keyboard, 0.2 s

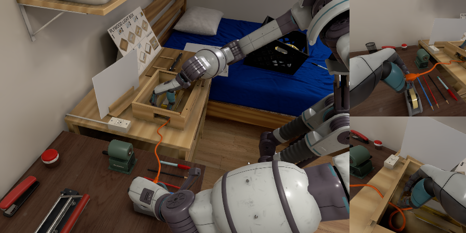R -29 726 855, -7 98 -20, -96 -1 30, 20, tips 21 37 153, 34 74 154, 9 82 155. L -44 671 407, 9 84 53, 96 6 -26, 10, tips 22 -35 153, 24 -75 155, 9 -56 78. Base. Camera 764, 3 66 75, 100 -4 0

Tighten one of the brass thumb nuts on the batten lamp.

R> e10 x15 index 0 -2 0 middle 0 -2 0 L> x10
